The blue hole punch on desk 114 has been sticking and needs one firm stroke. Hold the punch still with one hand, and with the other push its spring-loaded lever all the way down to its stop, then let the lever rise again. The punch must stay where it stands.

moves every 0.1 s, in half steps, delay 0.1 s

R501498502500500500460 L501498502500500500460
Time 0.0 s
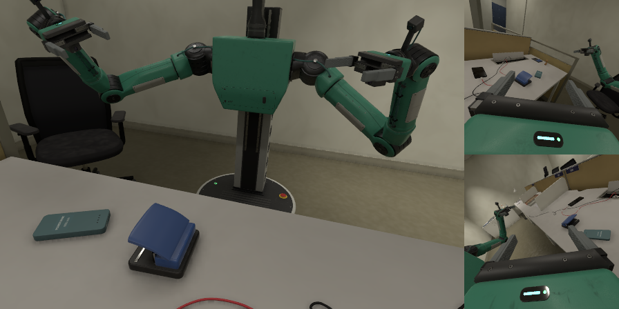C526 R409516430579519442439534428110e373567532 L563519400406507466465492593110e648587468

R508502493501502502460 L491502497501500497460
R520508477502504506460 L477508487503498495460
R532514458505506509460 L460516473503496491460
R545520443506508513460 L444524464506494487460
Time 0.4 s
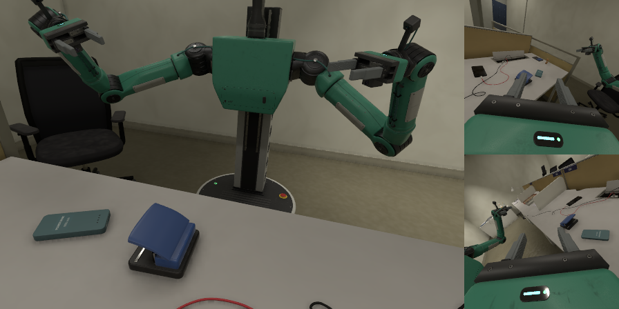C526 R412518425577523440436533431047e374566528 L558521397407511465464491593042e647585465

R552526433507510515460 L431528457508492485460
R558530426509510514473 L424530453507492483478
R559532422509512516500 L421532450508490480500
R558532420510512518500 L421536450508490480500
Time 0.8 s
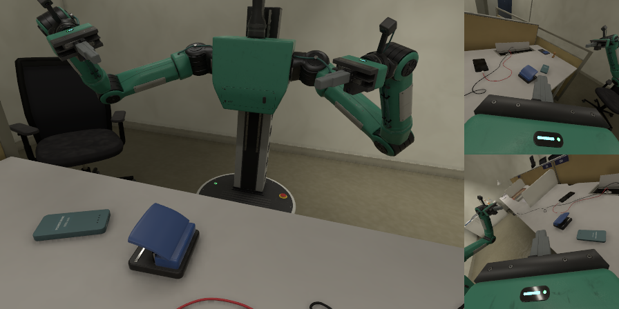C526 R424525409569534437428530437000e378563517 L543528386412525460457491590000e639579454

R559534422508512518500 L421536450508492480500
R557536423508512516500 L421538450509492482500e426488448
R555538423509512516500 L421540452509490482500e424488453
R555540423509512516500 L424542453508490480500e423488458
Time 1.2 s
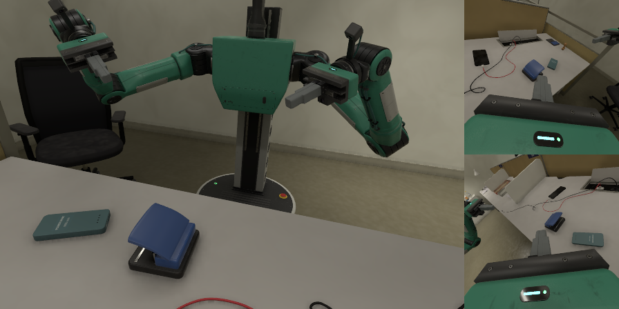C526 R436533392559547434420524445000e385559503 L526537375418539458451491587000e625576444

R555542425508512516500 L426544453506492481500e424482460
R555546425508512518500 L426546453506492481500
R554546426510512518500 L428548452508490480500
R550548427509512516500 L431550455509490482500
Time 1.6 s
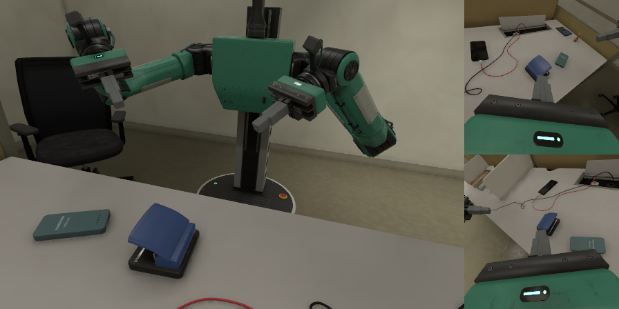C526 R447542376547558434413517453000e395556490 L510547365428553456445493583000e609572436

R547554430508512516500 L431556457509492482500
R547560430508512516500 L433560457508492480500
R543566433510512518500 L438564459508490480500
R540570436510514518500 L441568460507490483500
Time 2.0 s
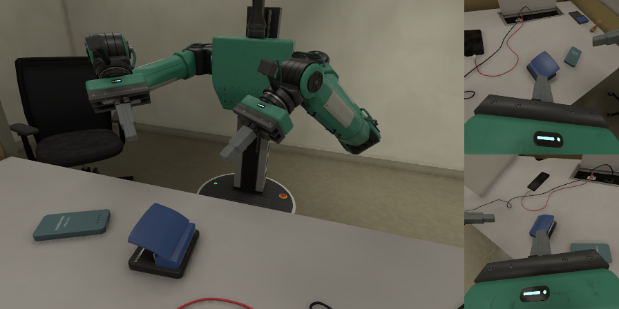C526 R457555361534567434408509462000e408553478 L496560355438565456439496579000e594568432

R533572445508512516500 L451570466507492483500
R523570455506510513500 L462568473508494485500
R513558468506508511500 L473558482504494488500
R508544480505506509500 L482544489503494491500
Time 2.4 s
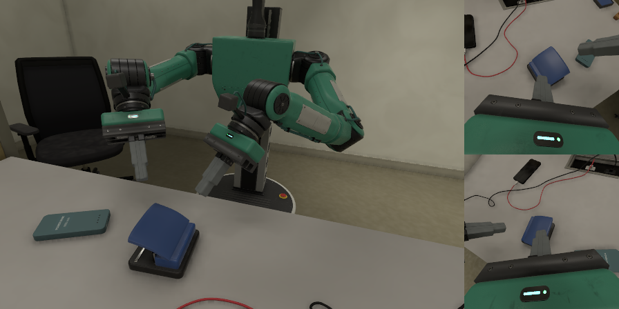C526 R462570350522574436405501469000e420552471 L487575349448573456435499576000e582566431

R504526492502504506500 L492524494
hold
hold
hold
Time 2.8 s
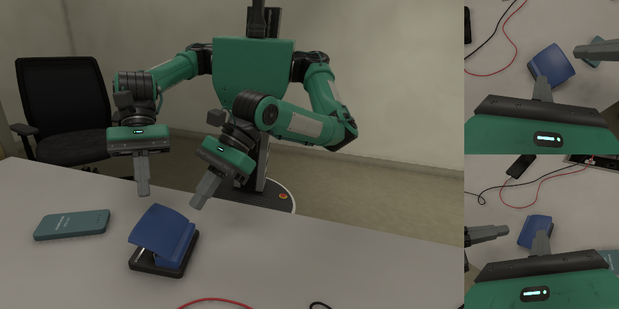C526 R463573349519575436405499470000e422553470 L486578348450575456434500575000e579566431

hold
hold
hold
R501496504 L501496504
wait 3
R501500497 L492510496
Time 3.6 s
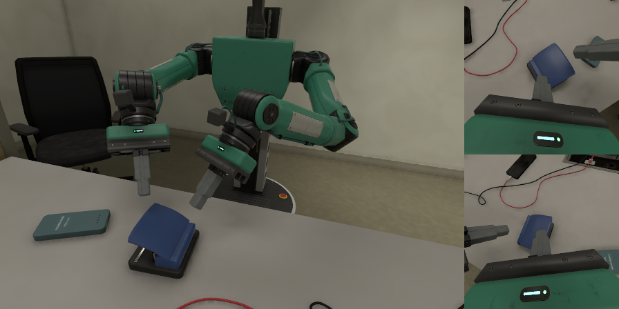C526 R463573349519575436405499470000e422553470 L486578348450575456434500575000e580566431

R503504495 L486524490
R503512491 L481538487
R503516489 L484544489
R505518490 L487540494
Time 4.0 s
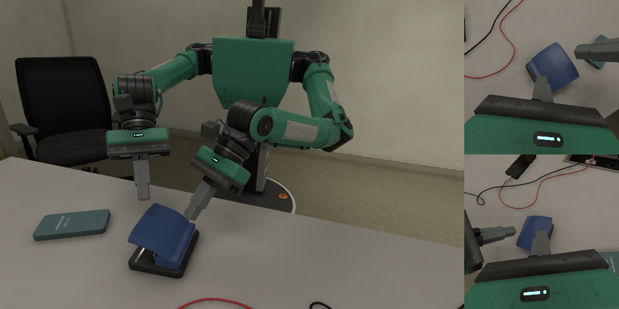C526 R463575347519575436405499470000e424553469 L483586345450575456434500575000e575567431

R504518492 L495532497
R503516497 L498524501
R502514499 L501518502
R501510502 L501514502
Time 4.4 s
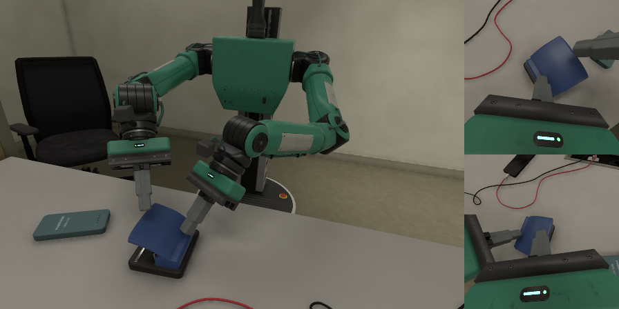C526 R464579345519575436405499470000e426554469 L482592344450575456434500575000e575570432

R501508502 L501514502
L501514502501500497500
hold
hold
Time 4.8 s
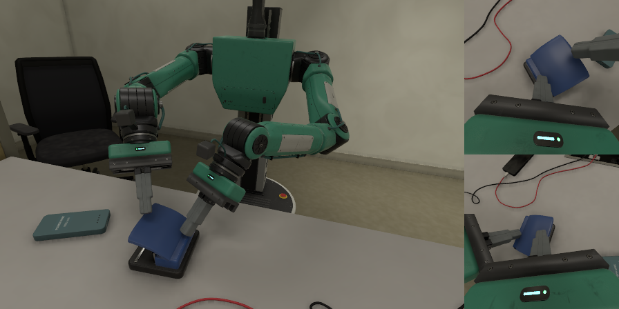C526 R464580345519575436405499470000e427555469 L482592344450574455434500575000e574570432

hold
R500508500
R497518499
R496526499
R494528502
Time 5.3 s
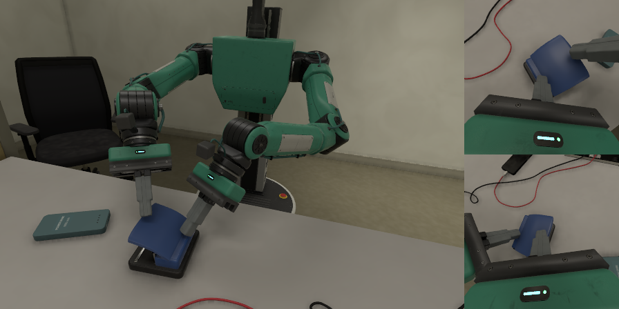C526 R464583345519575436405499470000e427556469 L482592344450574455434500575000e574570432

R492536502
R490542503
R490544503
R494546502
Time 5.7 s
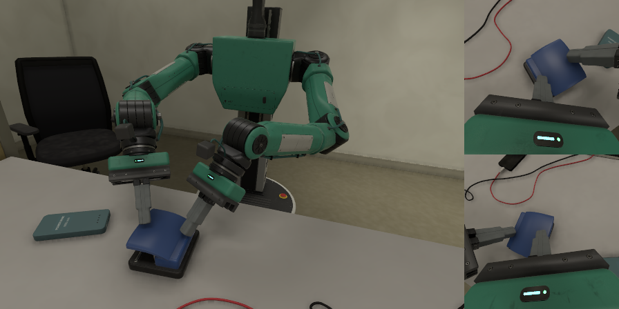C526 R463588345519574435405499470000e426559470 L482592344450574455434501575000e574570432

R494550502
R494558502
hold
hold
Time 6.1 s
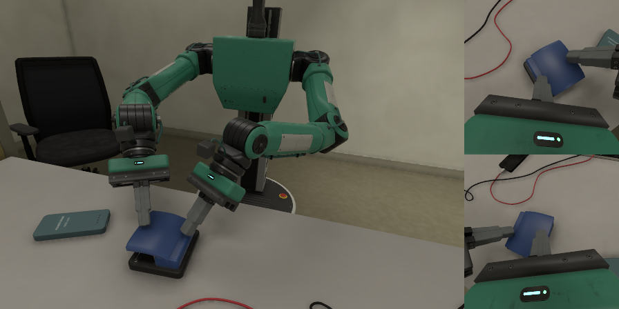C526 R463588345520572433405499470000e425560470 L482592345450574455434501575000e574570433

R496546501
R498530501
R502510499
R504490499e518488490
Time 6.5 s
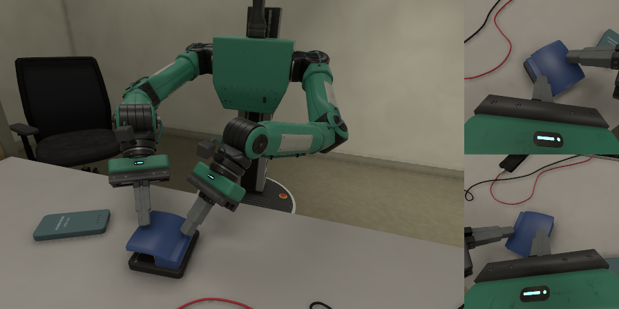C526 R463588345520573434405499470000e426559470 L482592345450574455434500575000e574570432

R508468499e517482488 Le489508504
R506462500
R502458506
R496454512 L500512500
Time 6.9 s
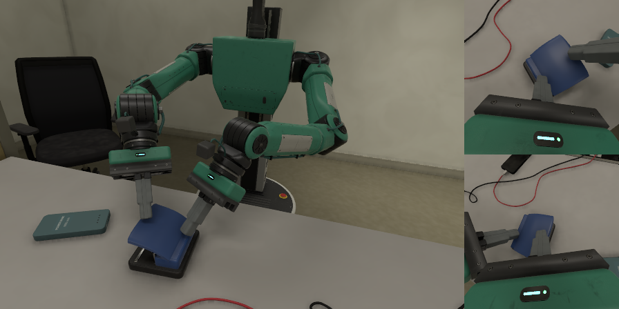C526 R464581345519575436405499470000e427555469 L482592345450575456434500575000e574571433

R494454519 L500500500
R492460528 L502482499
R488464535 L508458504
R488466542 L514438512
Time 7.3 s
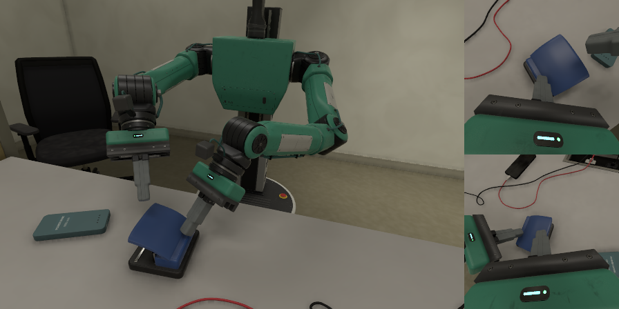C526 R462573349519575436404499470000e421553471 L482590344451575456434500575000e574569432

R490472541 L523440524
R492482534 L528452527
R494492521 L520472517
hold
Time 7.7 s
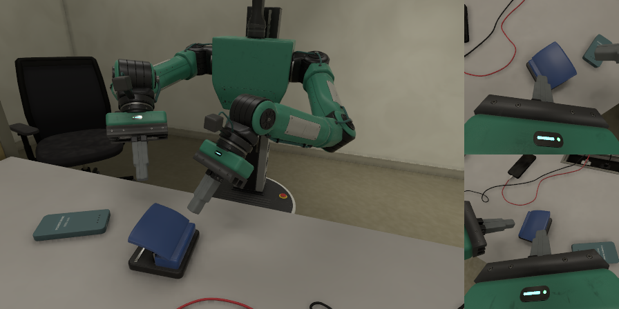C526 R460568357519575436404499470000e414553474 L487579348451575456434500575000e580567431

hold
hold
R496486520500500500540 L516486518500500500540
R489472544500500500540 L533472531500500500540
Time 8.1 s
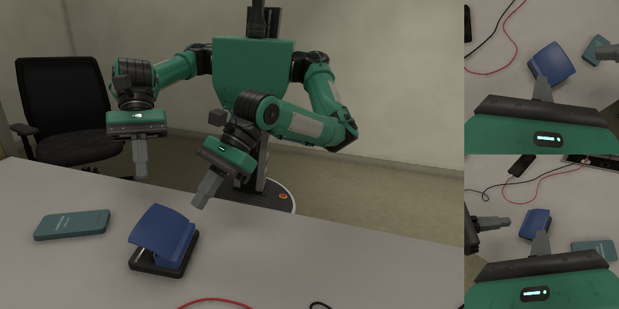C526 R460568357519575436405499470000e413553475 L487578349451575456434500575001e582567431

R483458563500500500540 L548460543500500500540
R480452574500500500540 L557454551500500500540
R478452575500500500540 L559454552500500500540
R479454572500500500540 L556456549500500500538
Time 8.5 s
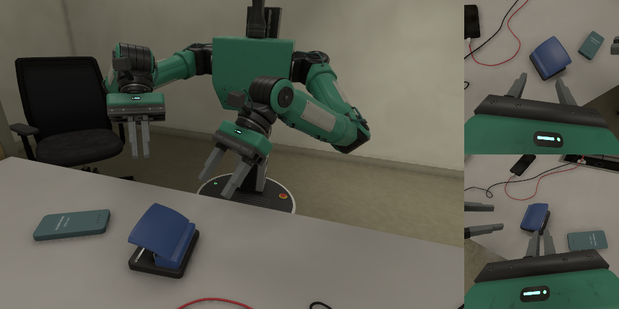C526 R456560370519575436404499471031e402552483 L498570358451575456434500575083e594568432

R485464556502500499540 L542466539
R490476539502500499540 L530476528
R494488521500500500530 L515488514
hold
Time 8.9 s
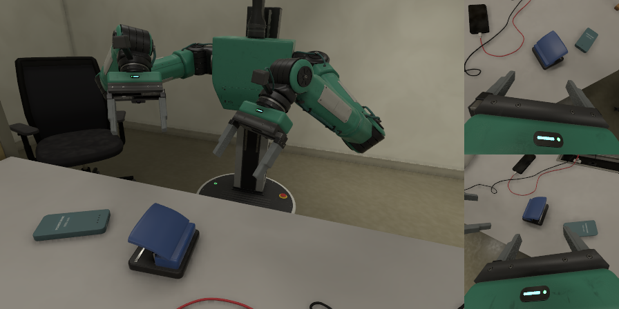C526 R453553381519575436404499471109e397551487 L506563365451575456434500575110e601567432

L501498502
hold
hold
hold
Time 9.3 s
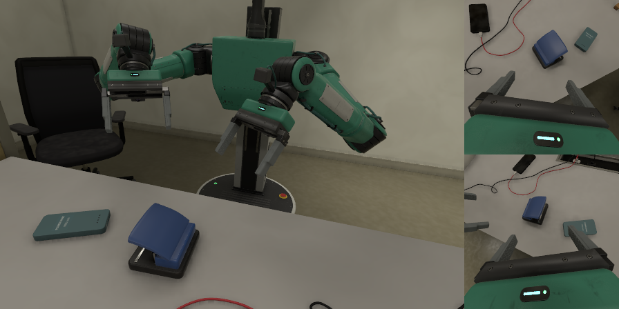C526 R453553381519575436404499471110e397551487 L506563365451575456434500575110e601567432

hold
hold
hold
hold
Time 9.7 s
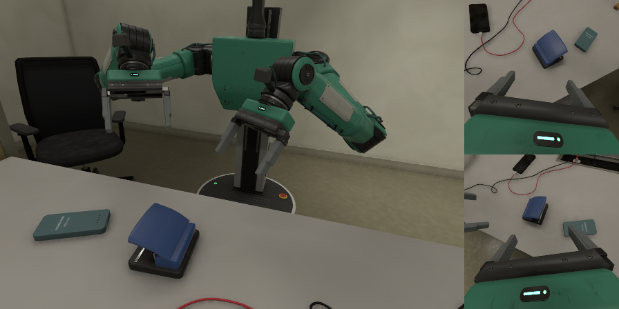C526 R453553381519575436404499471110e397551487 L506563365451575456434500575110e601567432

hold
hold
hold
hold
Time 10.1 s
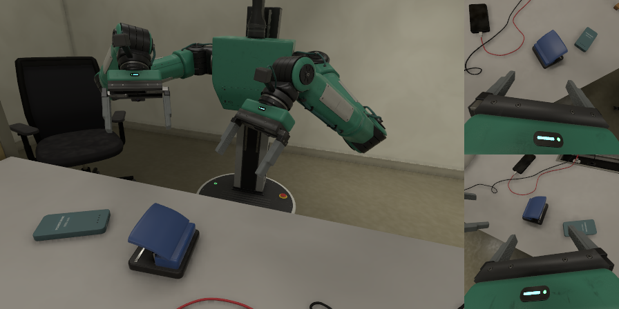C526 R453553381519575436404499471110e397551487 L506563365451575456434500575110e601567432

done
